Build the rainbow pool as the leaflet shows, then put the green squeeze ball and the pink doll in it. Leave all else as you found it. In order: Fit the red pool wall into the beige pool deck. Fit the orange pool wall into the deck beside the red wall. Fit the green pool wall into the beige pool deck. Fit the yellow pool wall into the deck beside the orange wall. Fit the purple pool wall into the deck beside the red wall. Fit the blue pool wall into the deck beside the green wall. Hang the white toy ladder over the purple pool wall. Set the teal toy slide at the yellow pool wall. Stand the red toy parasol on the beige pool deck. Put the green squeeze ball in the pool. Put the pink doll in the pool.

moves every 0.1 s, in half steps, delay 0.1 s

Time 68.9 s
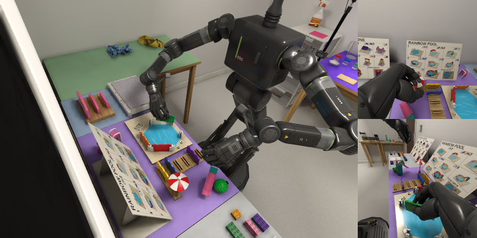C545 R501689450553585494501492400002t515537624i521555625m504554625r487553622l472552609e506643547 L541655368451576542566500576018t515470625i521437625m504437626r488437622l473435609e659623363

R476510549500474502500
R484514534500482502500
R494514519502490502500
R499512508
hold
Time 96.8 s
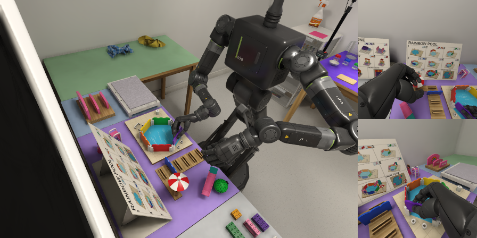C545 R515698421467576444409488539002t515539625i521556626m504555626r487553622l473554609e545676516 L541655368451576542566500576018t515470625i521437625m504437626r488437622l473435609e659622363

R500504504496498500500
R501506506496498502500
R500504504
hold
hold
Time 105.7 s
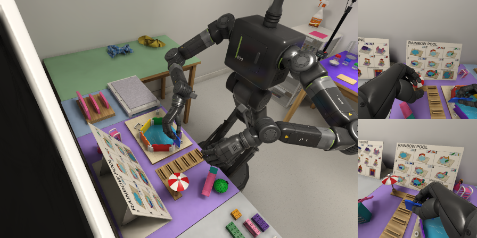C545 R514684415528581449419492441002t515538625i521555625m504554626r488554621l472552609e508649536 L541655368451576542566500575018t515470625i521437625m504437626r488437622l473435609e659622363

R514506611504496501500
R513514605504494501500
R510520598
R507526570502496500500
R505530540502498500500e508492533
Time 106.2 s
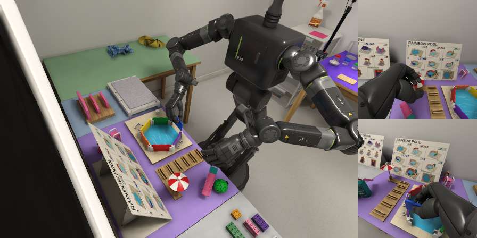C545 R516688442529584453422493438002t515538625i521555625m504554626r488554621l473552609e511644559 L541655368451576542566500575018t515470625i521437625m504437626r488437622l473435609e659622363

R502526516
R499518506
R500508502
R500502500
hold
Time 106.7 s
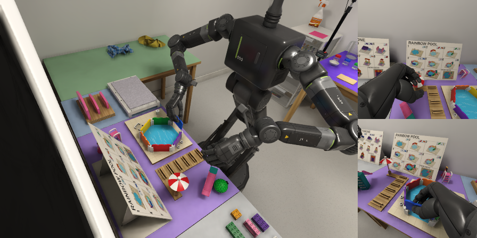C545 R517693445529584454422493438002t515538625i521555625m504554626r488554621l473552609e512645561 L541655368451576542566500576018t515470625i521437625m504437626r488437622l473435609e659622363

hold
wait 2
Rt499507497i500497499m501496497l500499500
hold
R498498500
hold
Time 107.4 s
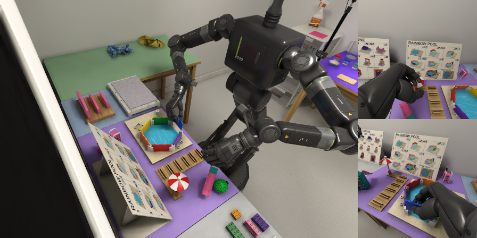C545 R517693445529584454422493438002t515538624i521556625m504554625r488554621l473551609e511645561 L541655368451576542566500576018t515470625i521437625m504437626r488437622l473435609e659622363

hold
R500498502
hold
R500502502
R500510498502500500500
R501514496
R501510496
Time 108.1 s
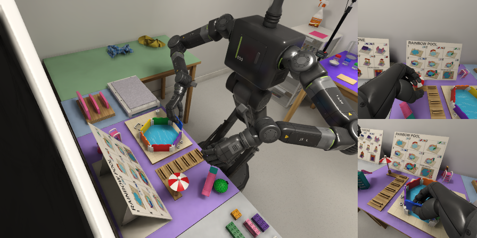C545 R517695445529584455422494438002t515538624i521556625m504554625r488554621l473551609e512646560 L541655368451576542566500576018t515470625i521437625m504437626r488437622l473435609e659622363

R502508498
R502508500
R500510502496498499500
R497510504491500495500
R495510507491500493500
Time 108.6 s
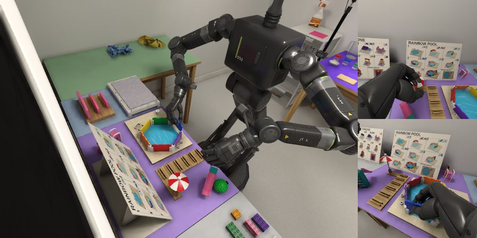C545 R516697444531583453422493438002t515538624i521555625m504554625r488554621l473551609e513647560 L541655368451576542566500576018t515470625i521437625m504437626r488437622l473435609e659622363

R497512506493500495500
R499510506496500497500
hold
R500500502
hold
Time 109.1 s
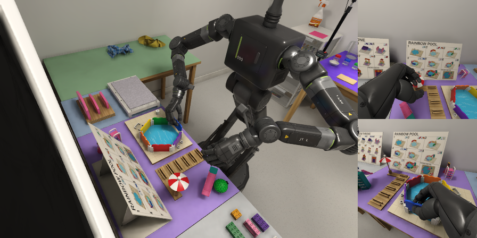C545 R516700445533580450422494438002t515538624i521555625m504554625r488554621l473551609e514647562 L541655368451576542566500576018t515470625i521437625m504437626r488437622l473435609e659622363

hold
hold
R498506502496500497500
R497516504491500495500
R497526504494500497500
R500528502
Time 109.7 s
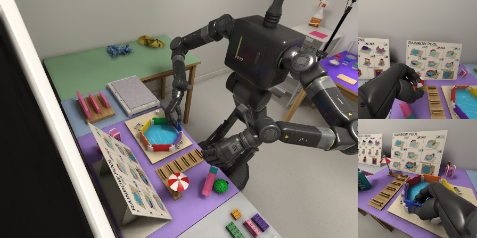C545 R516703445535577447422493438002t515538624i521556625m504554625r488554621l473551609e516649563 L541655368451576542566500576018t515470625i521437625m504437626r488437622l473435609e659622363

R500524502
R500518502t499505498m500497499
Rt500502500i500499500m500499500
R500504502t500499500i500501500m500501500r500501500l500501500
Rt500499500i500502500m500502500r500502500l500502500
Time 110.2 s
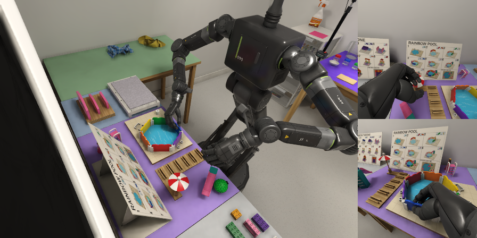C545 R516706445535577447422493438003t515537624i521556625m504554625r488554621l473551609e517651562 L541655368451576542566500576018t515470625i521437625m504437626r488437622l473435609e659622363

Rt500498500i500502500m500502500r500503500l499502500
Rt500498500i500503500m500503500r500503500l499502500
Rt500495500i500505500m500506500r500507500l499507500
Rt500496500m500506500l501510500
Rl500514500
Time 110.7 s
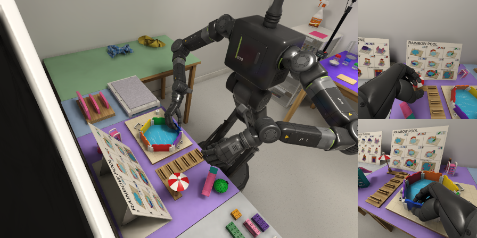C545 R516707445535578447422493438014t515532624i521561625m504560625r488561621l473559609e517651562 L541655368451576542566500576018t515470625i521437625m504437626r488437622l473435609e659622363

Rl500509499
R500494502i500501500m500501500
R500474502l499499500
R498452500
R488432499500506500500e481468506
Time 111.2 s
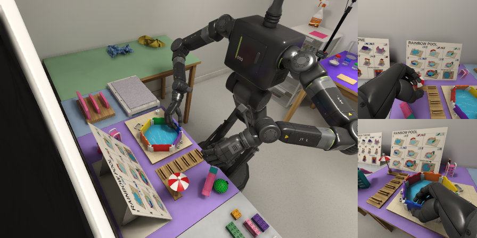C545 R516702446535577447422493438017t515531624i521563625m504562625r488563621l472566609e516649563 L541655368451576542566500576018t515470625i521437625m504437626r488437622l473435609e659622363

R478428501500512498500t500497500i500503500m500503500r500503500l500502500e483470508
R458444503498524498500t500491500i500508500m500509500r500509500l500508500e493486507
R442472503500532498500t500486500i500514500m500514500r500511500l500513500e504506501
R432486504500536498500t500483500i500517500m500516500r500512501l500515500e509516495
R432492502500538498500m500512500r500513500e509520489
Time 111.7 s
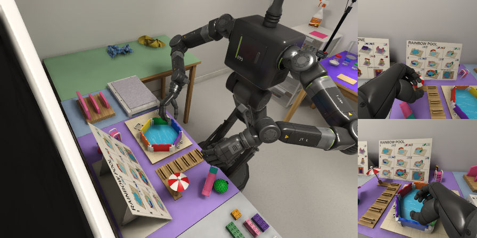C545 R504690446524577440410494457043t515518624i521576625m504576625r487574622l472578609e515647564 L541655368451576542566500576018t515470625i521437625m504437626r488437622l473435609e659622363

R432498502500538498500
R432498502500538498500t500497500l500503500
R434498502500538498500
R436498500500538498500
R435498498500538498500
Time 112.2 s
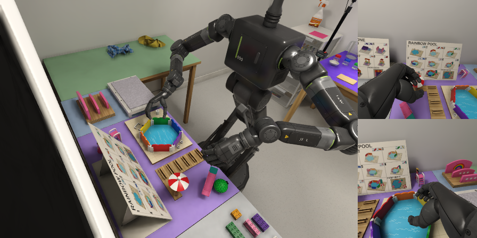C545 R485690446504576435401496490057t515511624i521582625m504582625r487583621l472585609e517652558 L541655368451576542566500576018t515470625i521437625m504437626r488437622l473435609e659622363

R433498496500538500500e501518458
R435498494500538500500e498516452
R436498490500538498500e497518444
R440500485500538498500e498518438
R439496481500538498500
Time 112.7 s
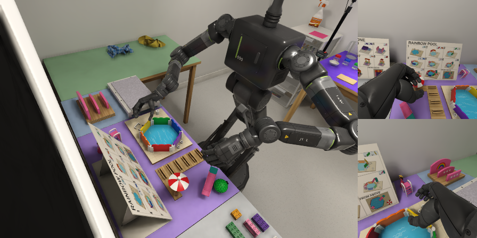C545 R467690443483576438403498524057t515511624i521583625m504582625r487583621l472585609e516657545 L541655368451576542566500576018t515470625i521437625m504437626r488437622l473435609e659622363

R441496477500538498500
R440498471500538500500
R444498467500538500500
R445498462500538498500e497486398
R449498464500536498500e498476400
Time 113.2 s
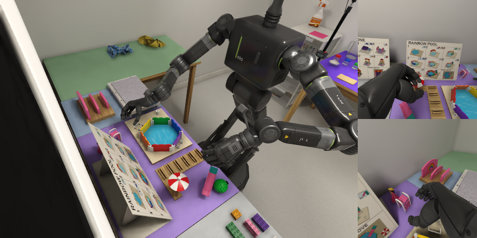C545 R451690435464577447417500555057t515511624i521583625m504582625r487583621l472585609e516658521 L541655368451576542566500576018t515470625i521437625m504437626r488437622l473435609e659622363

R451496466500534500500e500470403
R463496474500526500500
R476496483500518500500
hold
R498498500
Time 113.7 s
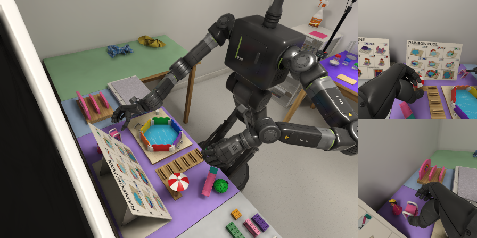C545 R442690429455577455430500571057t515511624i521583625m504582625r487583621l472585609e517652503 L541655368451576542566500576018t515470625i521437625m504437626r488437622l473435609e659622363

hold
hold
hold
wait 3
R500496504
hold
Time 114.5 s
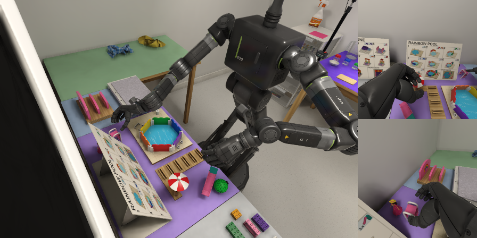C545 R442690429455577455429500571057t515511624i521583625m504582625r487583621l472585609e517652503 L541655368451576542566500576018t515470625i521437625m504437626r488437622l473435609e659622363

R500498504
hold
hold
R494512497500502498500
R487526492500504498500
R482534484
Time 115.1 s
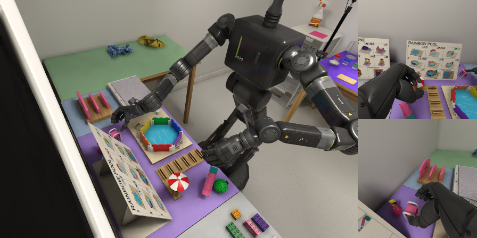C545 R441693428455577456430501572057t515511624i521583625m504582625r487583621l472585609e517651500 L541655368451576542566500576018t515470625i521437625m504437626r488437622l473435609e659622363

R480536482
R484530486
R489520491
R496508497
R498500500
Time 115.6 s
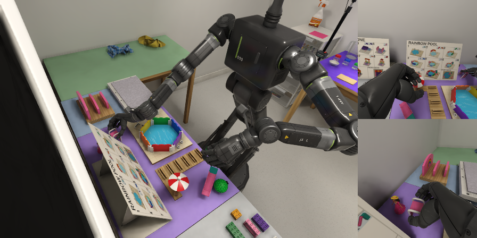C545 R437700424455577456431501572057t515511624i521583625m504582625r487583621l472585609e519646491 L541655368451576542566500576018t515470625i521437625m504437626r488437622l473435609e659622363

hold
Rt500504500i500497500m500498500r500497500l500497500
Rt500506500i500495500m500495500r500495500l500495500
Ri500495500r500495500
Rt500505500i500495500m500495500r500495500l500495500
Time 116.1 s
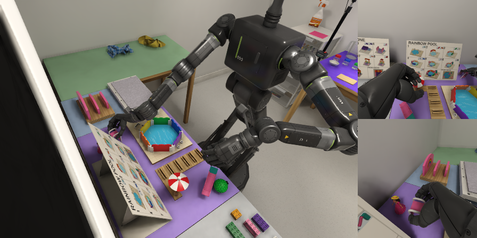C545 R437700424455577456431501572048t515515624i521578625m504579625r487579621l473581609e519646491 L541655368451576542566500576018t515470625i521437625m504437626r488437622l473435609e659622363

Rt500504500i500495500m500496500r500495500l500495500
Rt500504500i500495500m500496500r500495500l500495500
Rt500504500i500495500m500496500r500495500l500495500
Rt500504500i500495500m500496500r500495500l500495500
Rt500499500i500501500m500496500r500495500l500495500
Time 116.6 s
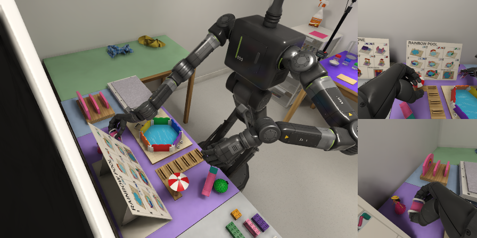C545 R437700424455577456431501572037t515520625i521572625m504572625r488572622l473573609e519646491 L541655368451576542566500576018t515470625i521437625m504437626r488437622l473435609e659622363

Rm500496501r500495500l500495500
Ri500502500m500496501r500501500l500495500
Rm500495500r500502500l500495500
Rm500494500l500495500
Rm500494500l500495500
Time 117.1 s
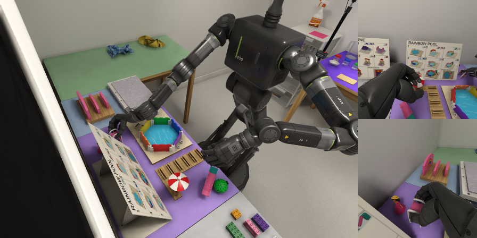C545 R437700424455577456431501572037t515518625i521574626m504566626r487571622l473566609e519646491 L541655368451576542566500576018t515470625i521437625m504437626r488437622l473435609e659622363

Rm500494500l500495500
Rt500508499i500497499m500499499r500499500l500501500
Rt501518497i500492499m500498498r500498500
Rt502526494i500488498m500496497r500497499
Rm500492496r500497499
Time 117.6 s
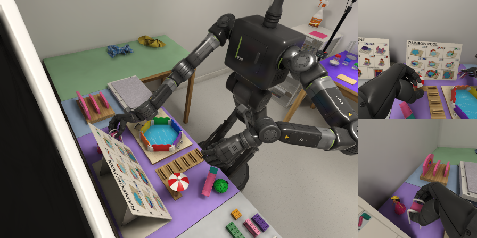C545 R437700424455577456431500572031t516523624i521573625m504566626r487570621l473565609e519646491 L541655368451576542566500576018t515470625i521437625m504437626r488437622l473435609e659622363

Rt500513497i499491498m500493497
R500494502m500492497
R502476504r500499500
R502456504i500491498
R500450504
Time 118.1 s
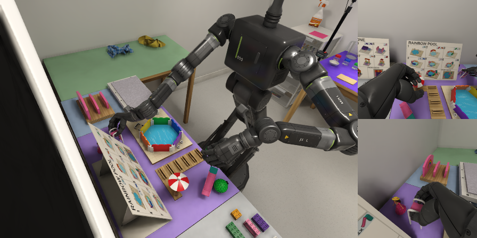C545 R437696424454577456431500572031t516522624i520572625m504565625r487569621l473565609e518647493 L541655368451576542566500576018t515470625i521437625m504437626r488437622l473435609e659622363

R500454502
R500472502
hold
hold
R500498502
hold
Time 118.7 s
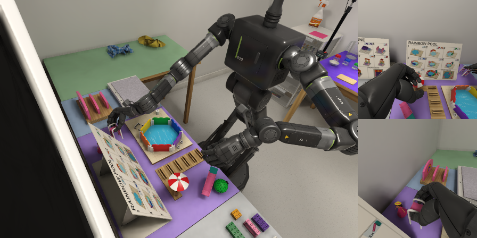C545 R437690424455577456431501572031t516522624i521572625m504565625r487569621l473565609e517646495 L541655368451576542566500576018t515470625i521437625m504437626r488437622l473435609e659622363

hold
R502472504
R507446507500494502500t499514497m500494498
R521428520498484502500e476512563
R536428532498472502500t499515497e473520592
R545444539498464502500t499517496i500490498m501493497r500499500e480524601
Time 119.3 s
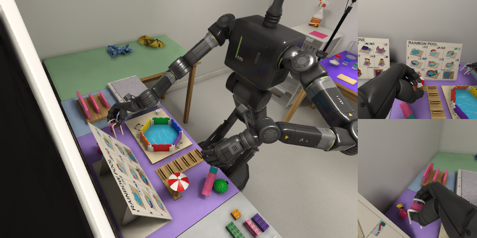C545 R440679426457577452426500567031t515522624i521572625m504565625r487569621l473565609e513649506 L541655368451576542566500575018t515470625i521437625m504437626r488437622l473435609e660622363

R549464540499460504500t500519495i500489497m501492497r500498500e488524602
R551482540499460504500t500520495i500488497e494520601
R551492538499460504500
R551498536498458502500t501520495r500497499
R550498532498458502500
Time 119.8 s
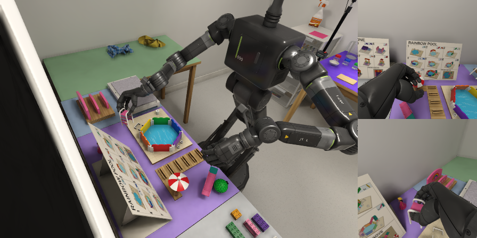C545 R453672435474575439407497537031t514523624i521571625m505565625r487569622l473565609e512653532 L541655368451576542566500576018t515470625i521437625m504437626r488437622l473435609e659622363

R552498528499460504500
R553498520499460504500
R552500514499460504500t500517496i500490498m500493497r501498500e498480563
R551500508498460502500t500513498i500492499m500494498r501499500
R553498502498460502500t500514497i500492498
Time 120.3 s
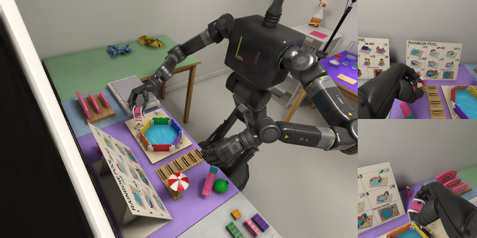C545 R468673440495574433400494501031t514522624i521572625m505565625r488569621l473565609e512650550 L541655368451576542566500576018t515470625i521437625m504437626r488437622l473435609e659622363

R554498495499460504500
R553498491499460504500i500492498
R553498489499460504500
R555498485498460502500t501515497
R554498481498460502500t501514497
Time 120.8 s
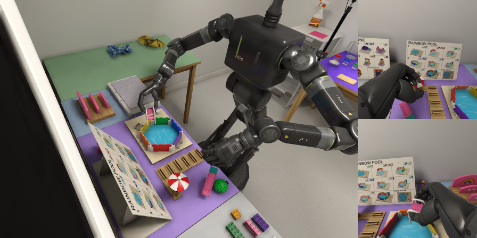C545 R483672438517573434407490466031t514522624i521571625m504565625r488569622l473565609e510645556 L541655368451576542566500576018t515470625i521437625m504437626r488437622l473435609e659622363

R554498477499460504500t501515497
R555498475499458504500t501518496i500491498m500493497e476468489
R555500475499460504500t501515497i500492499e474466483
R555500475499460504500
R557504475498460502500t501514497m500494498r499498500
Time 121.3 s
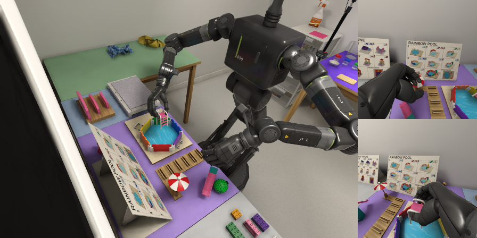C545 R498673432537574443425487435031t515522624i521572625m504565625r488569621l473565609e504637553 L541655368451576542566500576018t515470625i521437625m504437626r488437622l473435609e659622363

R557506475498460502500t500515497
R555514475499460504500t501518496i500490498m500493498
R555522475499460504500t500515497i500491498m500494498
R546546478499468504500r501498499
R535564486498476502500t500514497i500492498
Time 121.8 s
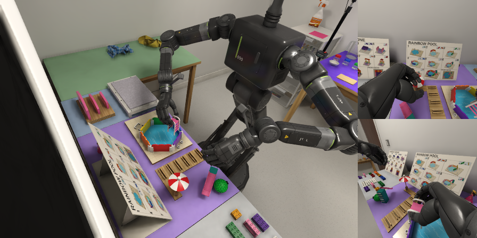C545 R513677425552574459454484413031t515522624i521572625m504565625r487568622l473565609e500634543 L541655368451576542566500576018t515470625i521437625m504437626r488437622l473435609e659622363

R520564496500486500500t500515497
R508550501t501518496i499490497m500493497
R502532502t500515497i499492498m500494498r500499500
R500518502t500514497
R500506502
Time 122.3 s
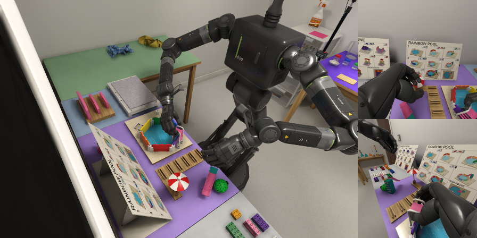C545 R517691424555575463461484409031t515522624i521571625m504565625r488568621l473565609e504642539 L541655368451576542566500576018t515470625i521437625m504437626r488437622l473435609e659622363

hold
hold
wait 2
R498498502
R496500500
R496504500
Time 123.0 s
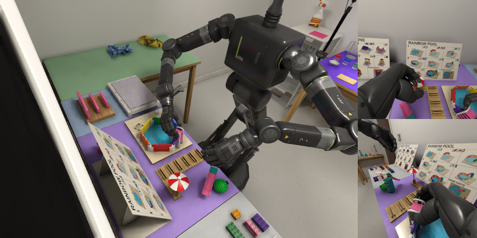C545 R516692424555575463461484409031t515522624i520571625m504565625r488568622l473565609e504642539 L541655368451576542566500576018t515470625i521437625m504437626r488437622l473435609e659622363

R498506500
R500508502
R500508504
R500506504
R502504502
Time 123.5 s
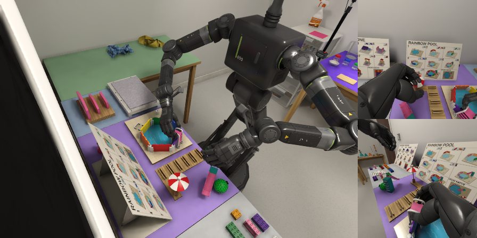C545 R516694423555575463461484409031t515522624i520571625m504565625r488568622l473565609e505644539 L541655368451576542566500576018t515470625i521437625m504437626r488437622l473435609e659622363

R502504500500498500500
R504506501
R502506502
R500506502
R500508502
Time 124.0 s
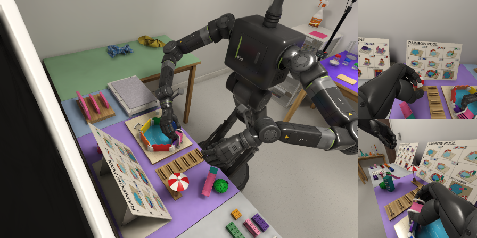C545 R516696423556575464462484409031t515522624i520571625m504565625r488568622l473565609e506645538 L541655368451576542566500576018t515470625i521437625m504437626r488437622l473435609e659622363

R500508502
R502508502
Rt499515497
R500498502t498518496i500489498m501493497r499498499
Rt498519495
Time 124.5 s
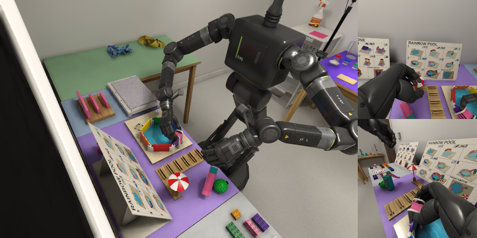C545 R516697423556575463462484409031t516522624i521572625m504565625r488568622l473565609e506646538 L541655368451576542566500576018t515470625i521437625m504437626r488437622l473435609e659622363

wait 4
Rt498516497i500490498m500494498
Rt499507499i500496499m500497499r500499500
Rt500499500i500501500m500501500r500501500
Rl500501500
Rt500499500i500502500m500502500r500502500l500503500
Rt500498500i500502500m500502500r500503500l500504500
Rt500496500i500504500m500505500r500506500l500506500
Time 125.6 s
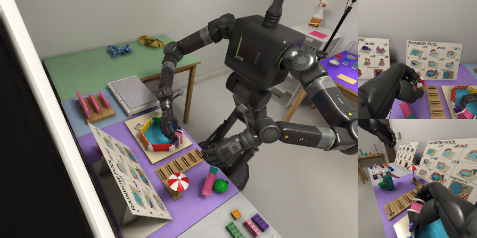C545 R516697423556575464462484409035t516520624i521574625m505567625r487569621l473567609e506646538 L541655368451576542566500576018t515470625i521437625m504437626r488437622l473435609e659622363

Rt499490500i500508500m500514500r500511500l500513500
Rt499493500i500506500
Rt499497500r501506500l500509500
Rl500505500
hold
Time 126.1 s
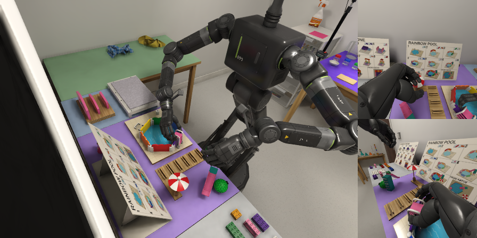C545 R516697423556575464462484409053t515513624i521581625m505581625r487581621l473583609e506646538 L541655368451576542566500576018t515470625i521437625m504437626r488437622l473435609e659622363

R500496504r500501500
R500484504
R500466502
R500448502
R500436502
R500442502
